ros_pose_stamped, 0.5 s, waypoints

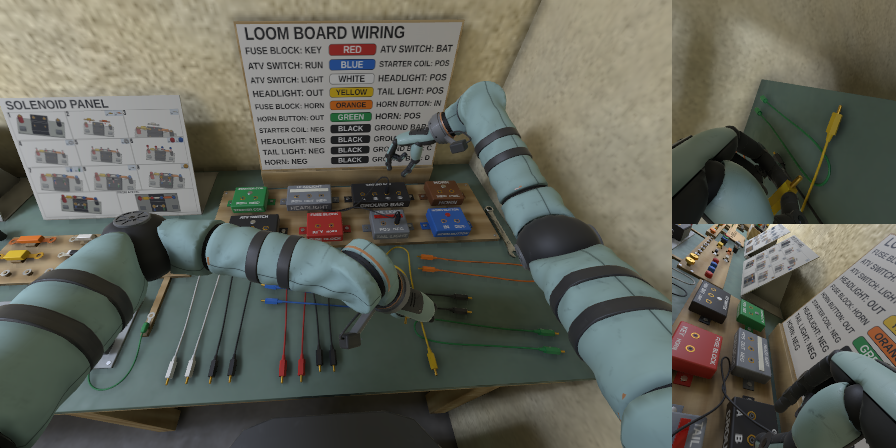R 638 -179 155, -6 18 -98, 51 85 12, 13, tips 13 22 105, 12 57 105, 5 37 63. L 320 -143 77, 31 -4 -95, 22 97 4, 0, tips 15 -30 89, 16 -48 91, 6 -38 53. Base. Head -3 43. Camera 124 -5 544, 67 -4 -75, -5 -100 0
right_pose: {position: {x: 0.6378, y: -0.1788, z: 0.1554}, orientation: {x: -0.260, y: -0.961, z: -0.079, w: 0.055}}
right_gripper: {position: 0.0127}
right_thumb: {thumb_x: 0.0127, thumb_y: 0.0216, thumb_z: 0.1047}
right_index: {index_x: 0.0125, index_y: 0.0570, index_z: 0.1053}
right_middle: {middle_x: 0.0055, middle_y: 0.0368, middle_z: 0.0625}
left_pose: {position: {x: 0.3203, y: -0.1431, z: 0.0766}, orientation: {x: 0.113, y: 0.981, z: 0.000, w: 0.160}}
left_gripper: {position: 0.0003}
left_thumb: {thumb_x: 0.0151, thumb_y: -0.0299, thumb_z: 0.0895}
left_index: {index_x: 0.0157, index_y: -0.0479, index_z: 0.0912}
left_middle: {middle_x: 0.0057, middle_y: -0.0377, middle_z: 0.0528}
base: {forward: 0.0000, left: 0.0000, turn_left: 0.000}
head: {pan: -0.052, tilt: 0.749}

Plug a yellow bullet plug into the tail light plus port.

right_pose: {position: {x: 0.5261, y: -0.1724, z: 0.1765}, orientation: {x: -0.185, y: -0.952, z: -0.183, w: 0.159}}
right_gripper: {position: 0.0139}
right_thumb: {thumb_x: 0.0135, thumb_y: 0.0211, thumb_z: 0.1048}
right_index: {index_x: 0.0124, index_y: 0.0567, index_z: 0.1052}
right_middle: {middle_x: 0.0054, middle_y: 0.0369, middle_z: 0.0632}
left_pose: {position: {x: 0.4051, y: -0.1335, z: 0.1107}, orientation: {x: 0.224, y: 0.927, z: 0.002, w: 0.299}}
left_gripper: {position: 0.0009}
left_thumb: {thumb_x: 0.0177, thumb_y: -0.0477, thumb_z: 0.0788}
left_index: {index_x: 0.0193, index_y: -0.0309, index_z: 0.0796}
left_middle: {middle_x: 0.0057, middle_y: -0.0375, middle_z: 0.0525}
base: {forward: -0.0003, left: 0.0001, turn_left: 0.000}
